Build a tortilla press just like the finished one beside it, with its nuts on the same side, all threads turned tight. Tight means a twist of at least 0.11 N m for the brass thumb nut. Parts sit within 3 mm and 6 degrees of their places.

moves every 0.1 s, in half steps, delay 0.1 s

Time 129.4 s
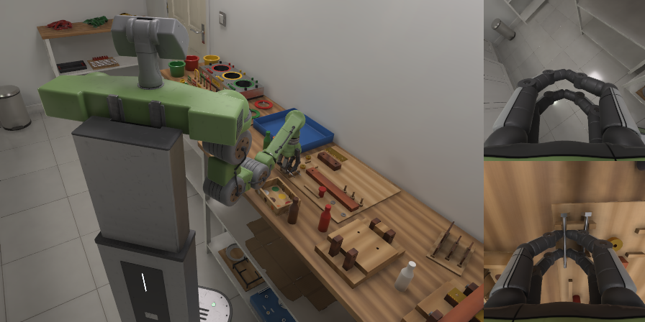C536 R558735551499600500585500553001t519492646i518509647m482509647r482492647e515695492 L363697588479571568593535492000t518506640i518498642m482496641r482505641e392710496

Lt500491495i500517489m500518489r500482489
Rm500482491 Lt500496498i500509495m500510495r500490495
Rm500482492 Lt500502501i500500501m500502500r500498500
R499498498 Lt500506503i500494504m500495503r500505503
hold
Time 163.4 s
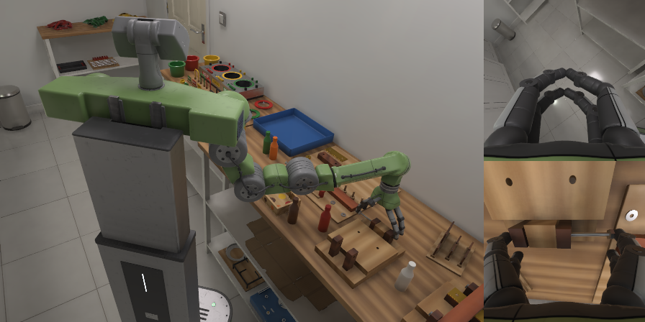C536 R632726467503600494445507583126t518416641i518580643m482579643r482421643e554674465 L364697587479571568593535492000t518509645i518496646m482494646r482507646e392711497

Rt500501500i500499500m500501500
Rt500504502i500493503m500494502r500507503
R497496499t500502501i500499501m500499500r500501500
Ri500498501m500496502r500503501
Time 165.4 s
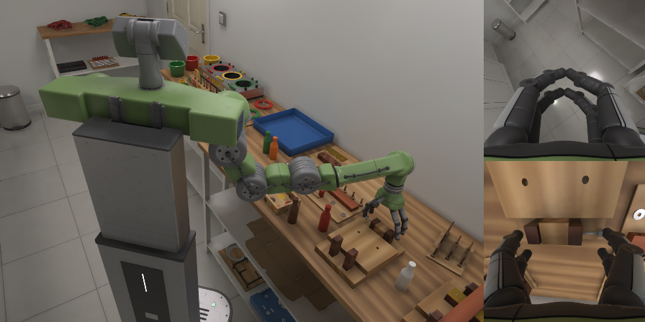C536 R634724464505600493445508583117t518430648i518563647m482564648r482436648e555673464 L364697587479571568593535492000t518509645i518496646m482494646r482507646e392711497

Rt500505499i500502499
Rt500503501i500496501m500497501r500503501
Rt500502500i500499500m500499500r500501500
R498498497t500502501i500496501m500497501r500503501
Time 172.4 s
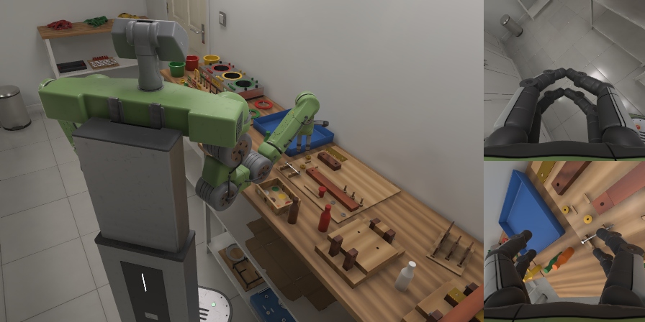C536 R568698564515586550502550413100t518442647i518558647m482558647r482442647e513683483 L326682568479571567593535492000t518509645i518496646m482494646r482507646e376700498

R401500545506442464500 L499500498
R401500538507444461500
R399500534507446461500
R398502528506448459500
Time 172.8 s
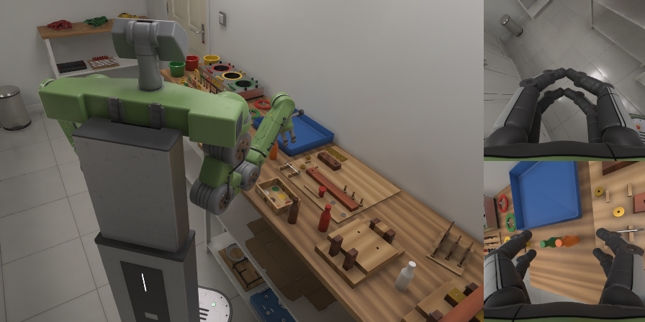C536 R543698574516578561556544429100t518442647i518558647m482558647r482442647e503689479 L325683568479571567593535492000t518509645i518496646m482494646r482507646e376700498

R398504524505448457500
R397506519506448455500
R397508515506450455500
R401510510506454455500
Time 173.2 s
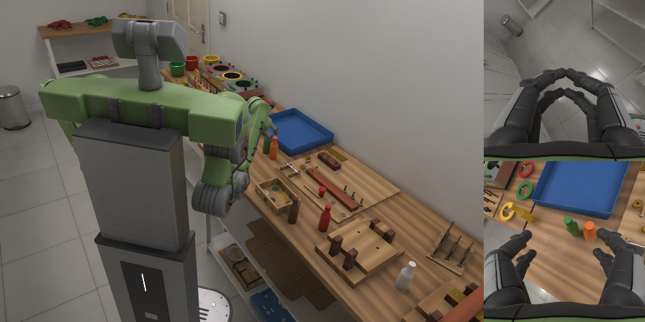C536 R524699578517571569586524454100t518442647i518558647m482558647r482442647e496694471 L325683568479571567593535492000t518509645i518496646m482494646r482507646e376700498

R410514505505458457500
R433518500504468467500
R459520497502480480500
R480512498502490492500
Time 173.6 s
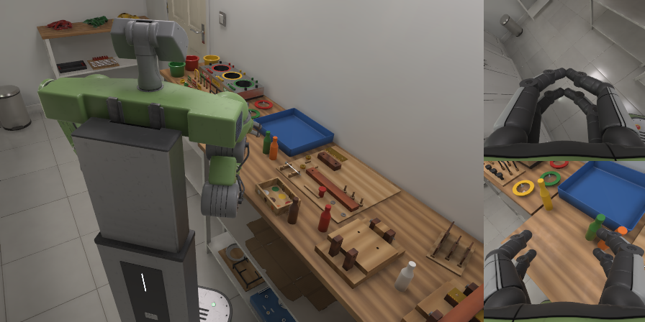C536 R508703579517565574597500478100t518442647i518558647m482558647r482442647e493697464 L325683568479571567593535492000t518509645i518496646m482494646r482507646e376700498

hold
R502500499500500500500
hold
hold
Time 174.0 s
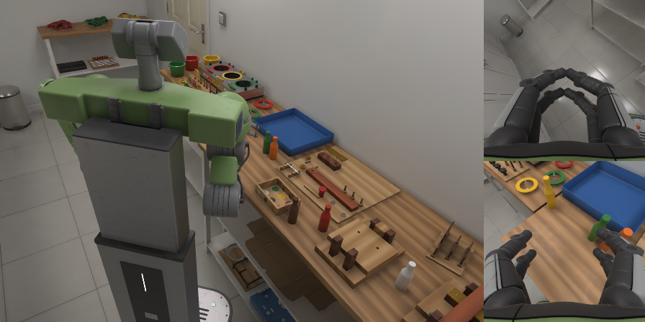C536 R508703579517564575598500478100t518442647i518558647m482558647r482442647e493697464 L325683568479571567593535492000t518509645i518496646m482494646r482507646e376700498

hold
hold
R503500498
R505500497
R505500497
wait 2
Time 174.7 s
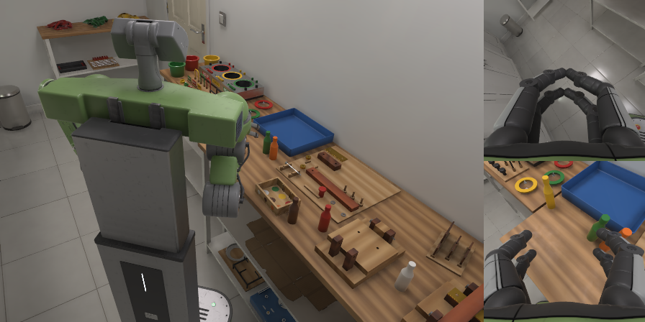C536 R508703579517564575598500478100t518442647i518558647m482558647r482442647e493698464 L325683568479571567593535492000t518509645i518496646m482494646r482507646e376700498

hold
R501494497 L501492497
R501482497e500482500 L501480497e500482500
R501466497e500466500 L501466497e500466500
R501452497e501456502 L502452496e498456501
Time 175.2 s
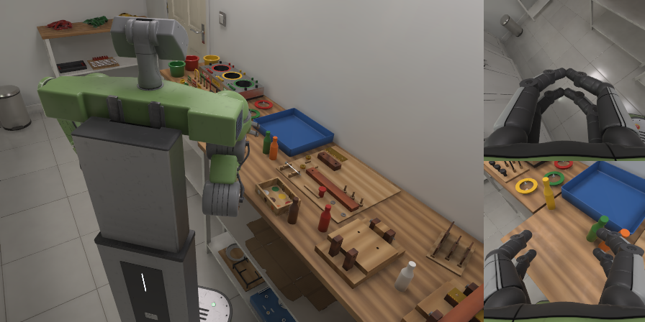C536 R508699579517564575598500478100t518442647i518558647m482558647r482442647e493694464 L325679568479571567593535492000t518509645i518496646m482494646r482507646e375696499

R501446497e500456504 L502446496e497452502
R502448499e499454503 L501448497e498450501
R502452499e500454500 L502452499e500452500
R501458497e499456498 L502456499e502456499
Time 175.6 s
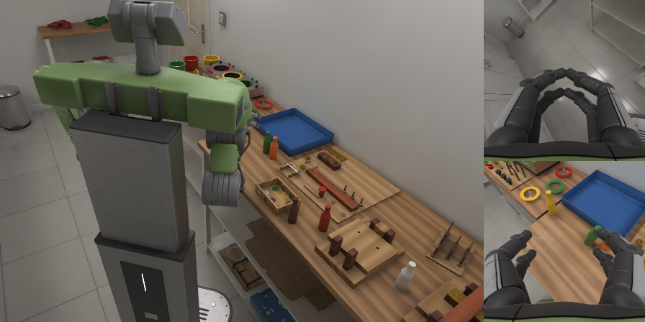C536 R508688579517564575598500478100t518442647i518558647m482558647r482442647e493684464 L325668568479571567593535492000t518509645i518496646m482494646r482507646e375685499

R501458497e500456500 L501456497r500496499e500458500
R501456497e500456500 L501456497e500458500
R501454497e500456500 L501456497e500456500
R501458497e500458500 L501456497i500503498e502458499
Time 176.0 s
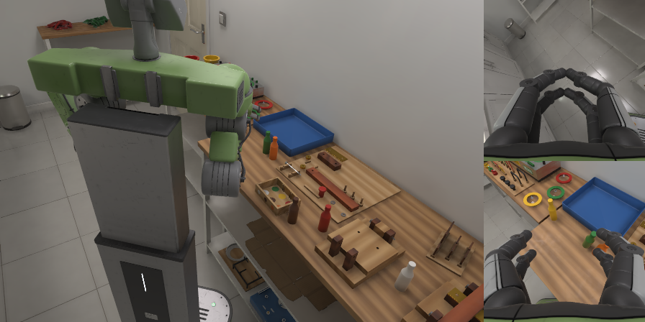C536 R508678579517564575598500478100t518442647i518558647m482558647r482442647e493675464 L325657568479571567593535492000t518509645i518496646m482494646r482506646e375676499

R501462497e499460498 L501460497e502462499
R502472499e500464496 L502472496e503470498
R502486499e500480496 L502486496e503486498
hold
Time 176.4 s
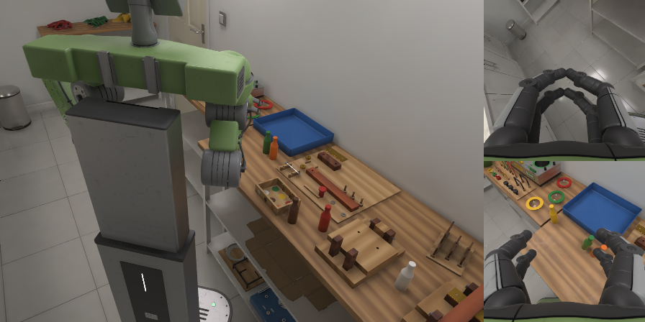C536 R508673579517564575598500478100t518442647i518558647m482558647r482442647e493668464 L326653568479571567593535492000t518508645i518495646m482494646r482506646e376670498

hold
R501498497
hold
hold
B500499493
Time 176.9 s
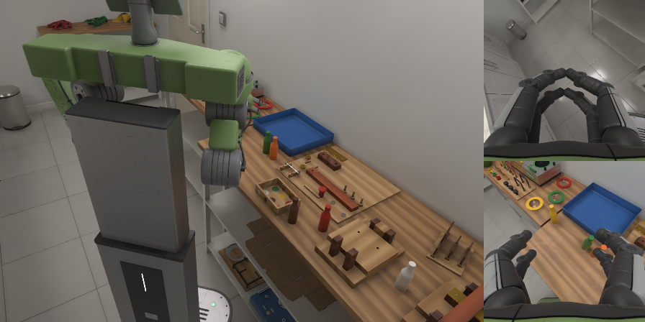C536 R508673579517564575598500478100t518442647i518558647m482558647r482442647e493668464 L326653568479571567593535492000t518508645i518495646m482494646r482506646e376670498

B499496481
B498493466
B497490452
B496488441
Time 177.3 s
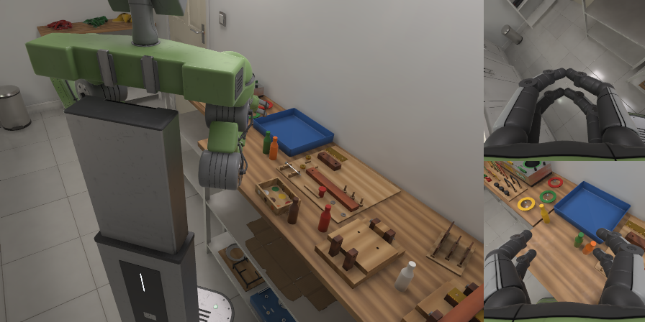C536 R525673569526564572594500467100t518442647i518558647m482558647r482442647e496668457 L342653579487571569592535481000t518508645i518495646m482494646r482506646e383670503

B495486433
Li500504499 B495485428
B495485426
B495486427
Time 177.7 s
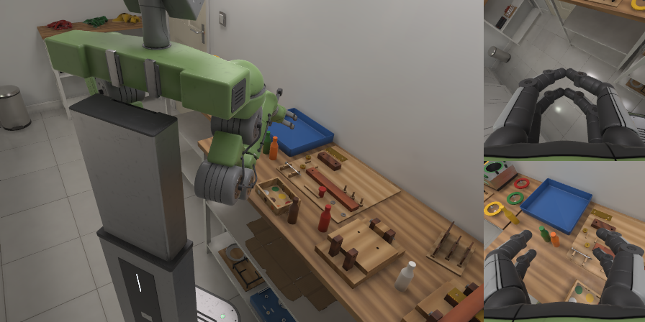C536 R551673548538564566587500450100t518442647i518558647m482558647r482442647e502668442 L373653592500571571587535465000t518509645i518495646m482494646r482506646e400670510

Lr500497498 B495487432
B496488439
B497489450
B498492462
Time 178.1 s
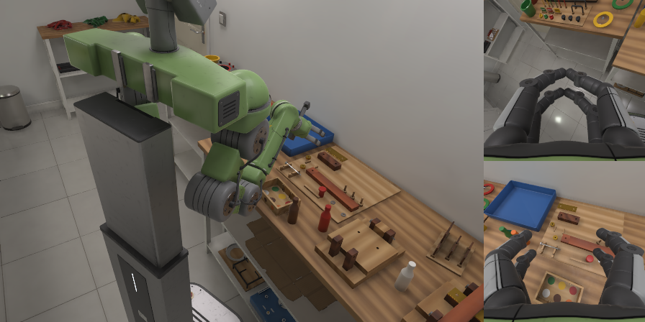C536 R571673523550564558576500435100t518442647i518558647m482558647r482442647e503668428 L404653599513571569579535450000t518509645i518496646m482494646r482507646e416670514

B499495477
B499498489
B500498491
B501496480
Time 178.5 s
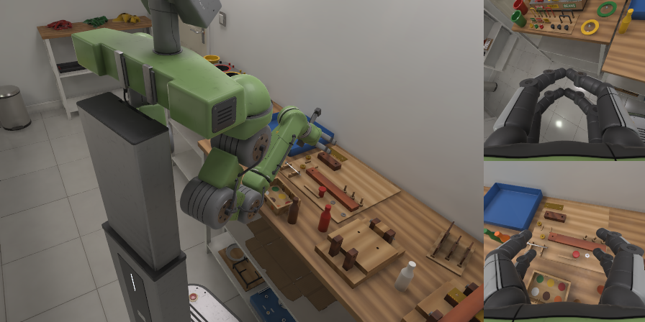C536 R576673516553564556573500431100t518442647i518558647m482558647r482442647e504668424 L413653600516571569576535446000t518509645i518496646m482494646r482507646e420670514

B502493464
B502490450
B503488440
L506496494 B503486433
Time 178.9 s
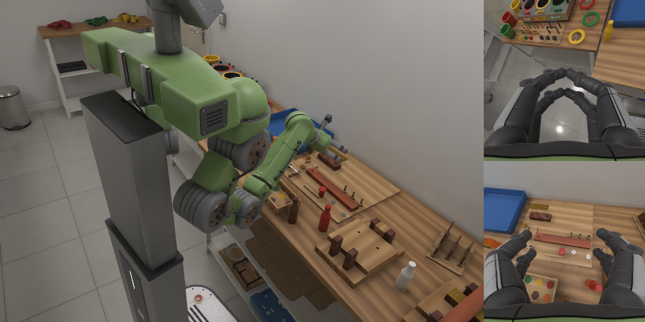C536 R590673492561564546560500420100t518442647i518558647m482558647r482442647e504668415 L443653602527571565566535434000t518509645i518496646m482494646r482507646e434670516

B503485428
B503485425
B503486426
B502487431
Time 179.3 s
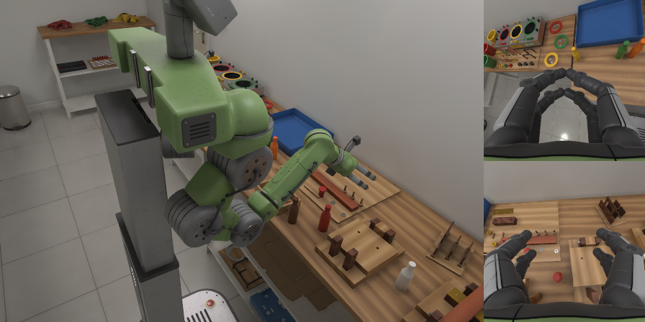C536 R602673462569564534544500410100t518442647i518558647m482558647r482442647e503668401 L479653598539571559552535422000t518509645i518496646m482494646r482507646e456670515

B502488438
B502489448
B502492460
B501495475
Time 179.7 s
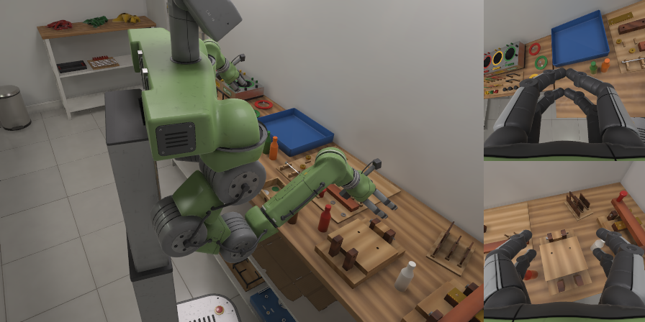C536 R607673435573564523529500404100t518442647i518558647m482558647r482442647e499668391 L507653588548571552539536415000t518509645i518496646m482494646r482507646e471670511

B501498489
hold
hold
hold
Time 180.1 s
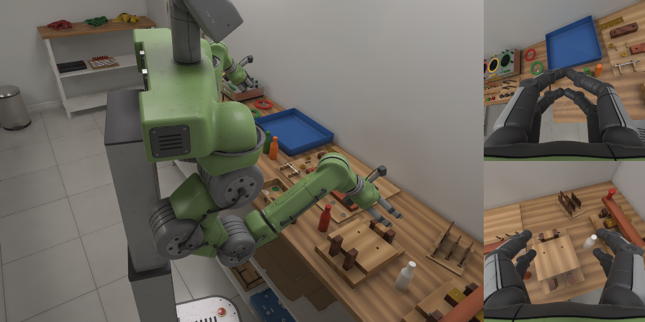C536 R607673432574564521527500404100t518442647i518558647m482558647r482442647e499668390 L510653588549571551538535414000t518509645i518496646m482494646r482507646e473670510

hold
hold
R494488494512512509500e515502505 Lr500496499
R490478494523524519500
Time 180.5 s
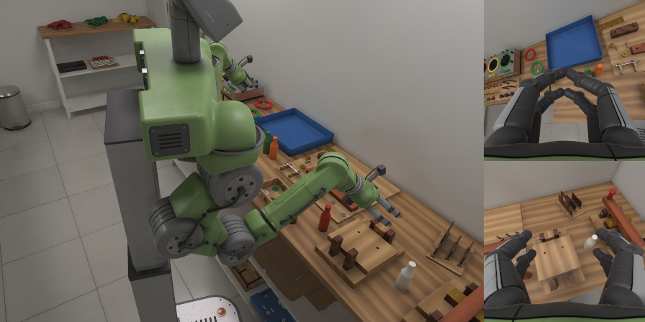C536 R607673432573565521524504403100t518442647i518558647m482558647r482442647e500668390 L510653587549571551538535414000t518509645i518496646m482494646r482507646e473670510

R486480497531536525500
R485492498536544530500
R484498496537548531500
R484502493537550531500
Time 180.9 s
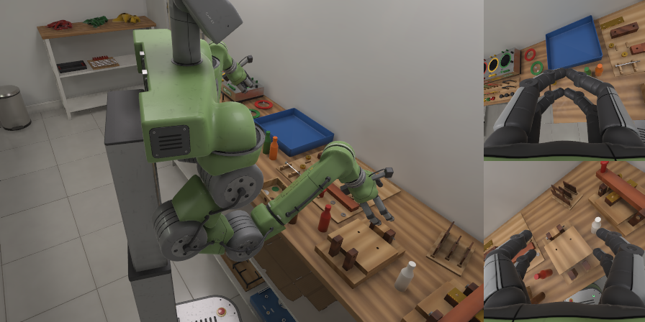C536 R603671431563576517486533407100t518442647i518558647m482558647r482442647e505665393 L510653588549571551538535414000t518509645i518496646m482494646r482507646e473670510

R484506493536552532500
R483508494535552531500
R483510494532554530500
R483514494529556529500
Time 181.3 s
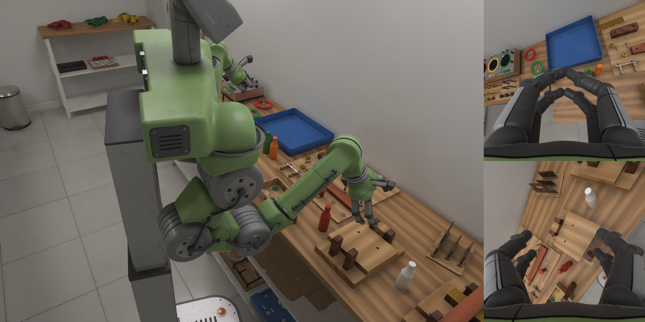C536 R600673431552584515448545427100t518442647i518558647m482558647r482442647e509663395 L510653588549571551538535414000t518509645i518496646m482494646r482507646e473670510

R484516496526558529500
R484516496524558528500
R485518495522558529500
R484520493521560527500
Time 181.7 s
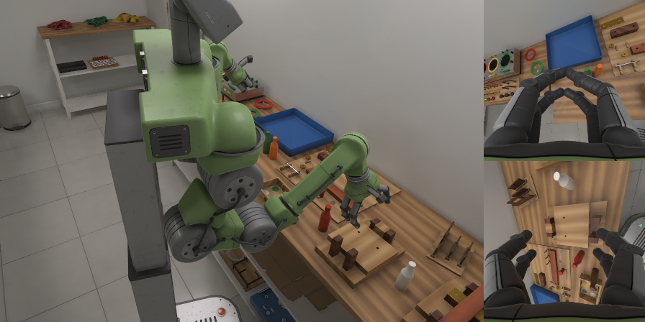C536 R597677430539591511415541466100t518442647i518558647m482558647r482442647e513661396 L510653588549571551538535414000t518509645i518496646m482494646r482507646e473670510

R484524493518562526500
R483526494515562526500
R483528494513562525500
R483532494510564524500
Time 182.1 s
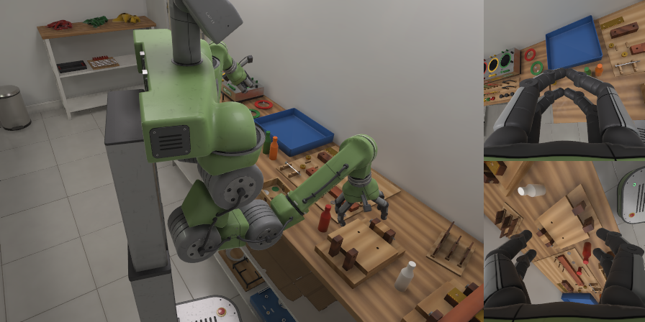C536 R593683429525596507404524513100t518442647i518558647m482558647r482442647e516661398 L510653588549571551538535414000t518509645i518496646m482494646r482507646e473670510

R485536495509564523500
R485542495506564522500
R485550495504566523500
R484560496502564522500
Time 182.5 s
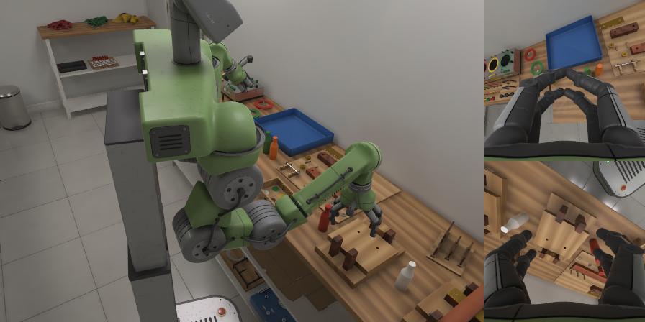C536 R590692428511599503419507559100t518442647i518558647m482558647r482442647e519663399 L510653588549571551538535414000t518509645i518496646m482494646r482507646e473670510

R485572495500558519500e504526500 Le500498500
R487580494499548514500e499526498 Le500496500
R491568496500530507500e496526498 Le500496500
R495548499499514503500
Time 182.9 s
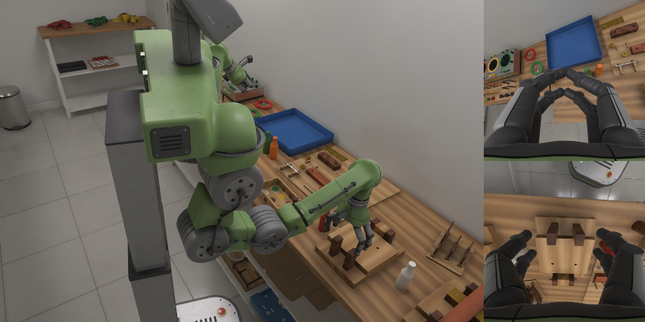C536 R587708428500600500444500583100t518442647i518558647m482558647r482442647e519668398 L510653588549571551538535414000t518509645i518496646m482494646r482507646e473670510

R497524499
hold
hold
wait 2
R499518498
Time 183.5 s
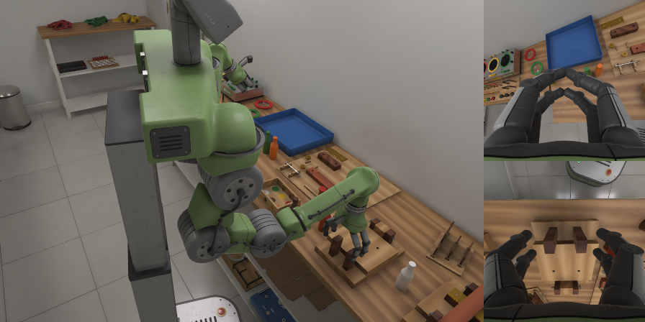C536 R587711428500600500445500584100t518442647i518558647m482558647r482442647e519670398 L510653588549571551538535414000t518509645i518496646m482494646r482507646e473670510

R499538498 Lr500497498
R497554499 Lm500503498
R497558499502500499500
R499558498e491520496 Lm500503499r500497499
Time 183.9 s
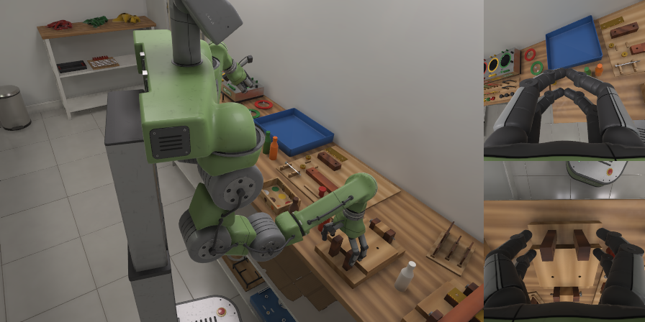C536 R587721428500600500445500584100t518442647i518558647m482558647r482442647e518676398 L510653588549571551538535414000t518509645i518496646m482494645r482507645e473670510

R498552497
R498540497
R499526498
R499512498
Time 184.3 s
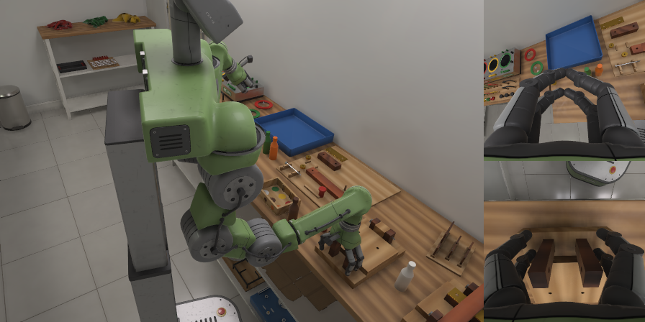C536 R587730428500600500445500584100t518442647i518558647m482558647r482442647e517679397 L510653588549571551538535414000t518509645i518496646m482494646r482507646e473670510

hold
hold
Rt500504500i500497500m500498500r500502500 Lr500496499
Rt500510500i500492500m500492500r500508500
Rt500513500i500488500m500488500r500511500
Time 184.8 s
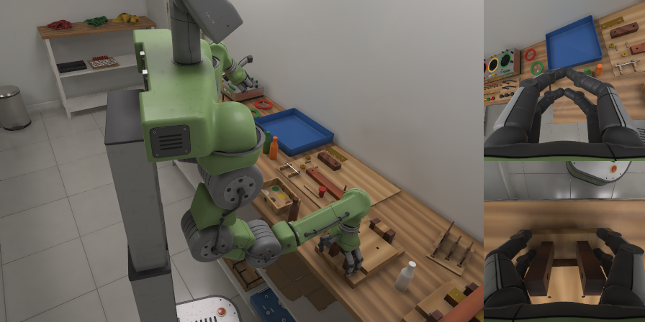C536 R587731428500600500445500584096t518444647i518556647m482557647r482443647e516679397 L510653588549571551538535414000t518509645i518496646m482494646r482507646e473670510

Rt500509500i500488500m500488500r500511500
Rt500505500i500495500m500495500r500510500
Rt500503500i500495500m500501500r500505500
Rt500494500i500498500m500498500r500501500
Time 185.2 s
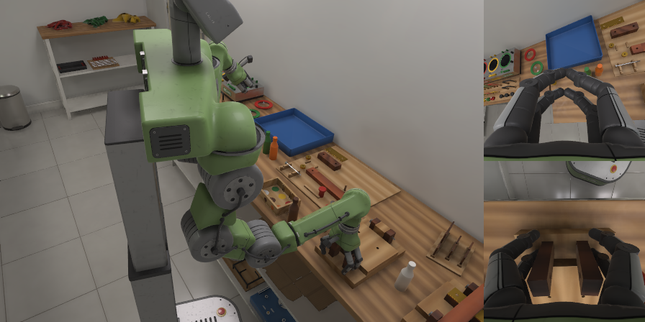C536 R587731428500600500445500584074t518455647i518545647m482548647r482453647e516679397 L510653588549571551538535414000t518509645i518496646m482493646r482506646e473670510

Rt500500501i500486499m500485499r500513499
Rt500513499i500471495m500468496r500530495
Rt500529495i500457487m500452488r500546487
Rt500527494i500464487m500450486r500548486
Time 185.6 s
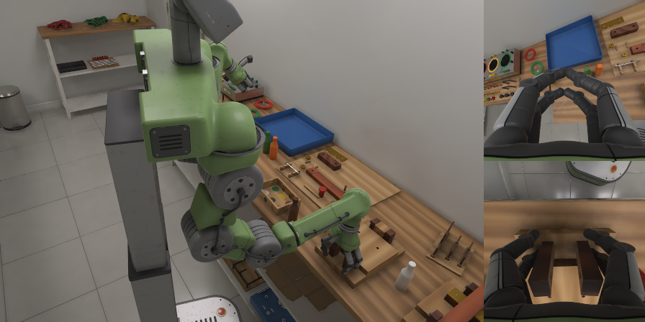C536 R587731428500600501445500584047t518462647i518525644m482547647r482455646e516679397 L510653588549571551538535414000t518509645i518496646m482493646r482506646e473670510

Rt500490501i500524504m500495500r500503500
Rm500495500r500504500
Rm500493500r500505500
Rr500507500
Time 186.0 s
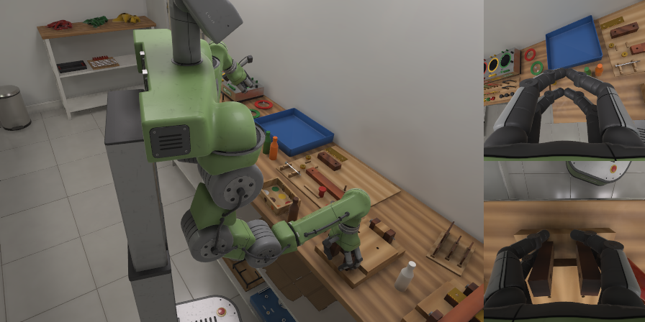C536 R587731428500600501445500584056t518461647i518533646m482547647r482454646e516679397 L510653588549571551538535414000t518509645i518496646m482493646r482506646e473670510

Rm500490500
Rm500489500r500508500 Li500503498
Rm500488500r500509500
Rm500487499r500510500
Rm500486499r500511500
Rr500512500
R498500497m500485499
R490500494500502500500m500484499r500513500
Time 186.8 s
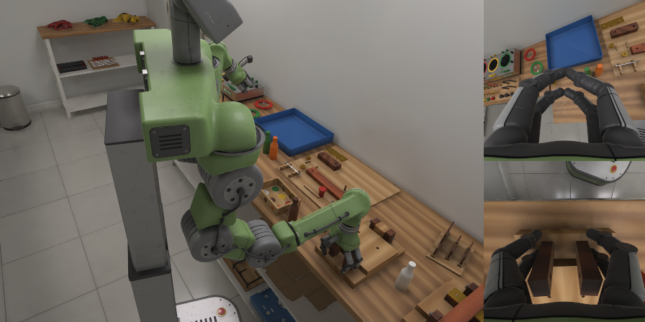C536 R587731428500600500445500584068t518458647i518542646m482547647r482454647e516679397 L510653588549571551538535414000t518508645i518495646m482493646r482506646e473670510

R479500492500504500500m500483499r500514500
R470500492500506500500m500482498r500515499
R464500494501508502500r500517499
R460500496501510502500m500483498r500519498
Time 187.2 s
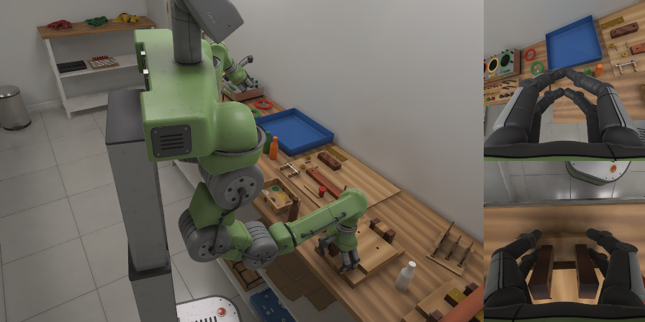C536 R583731427501600500448500585068t518458647i518542646m482544646r482452647e512680396 L511653588549571551538535414000t518508645i518495646m482493646r482506646e473670510

R460502496501512502500r500520498 Li500504499
R461502497501514502500m500482499r500521498
R465500500499516503500r500522498
R468500501499516503500m500481498r500523497
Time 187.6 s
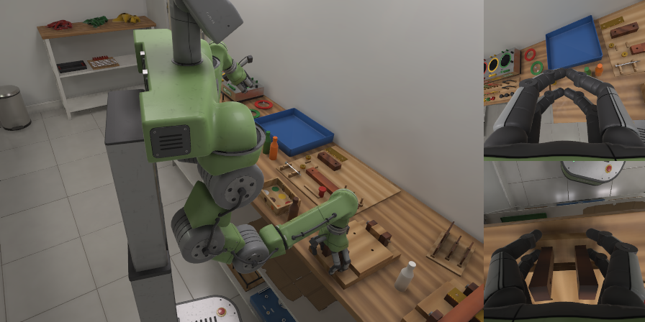C536 R576731427501600501456500590068t518458647i518542646m482545646r482452647e506681394 L510653588549571551538535414000t518509645i518496646m482493646r482506646e473670510

R470502501500514500500r500523497
Rm500480498r500524497
R490502499501504502500m500479498r500525497
Rr500526497
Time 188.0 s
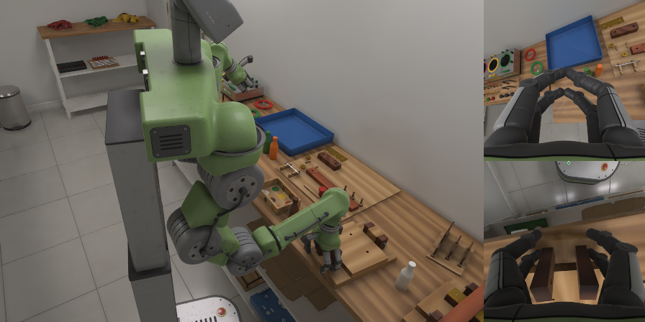C536 R572731427501600500462500593068t518458647i518542646m482545647r482453646e504681393 L510653588549571551538535414000t518509645i518496646m482493646r482506646e473670510

Rm500478497r500526496
Rm500477497r500527496
Rr500528496
R496500498m500475497r500528496
Rr500529496
R496500498500502500500m500474497
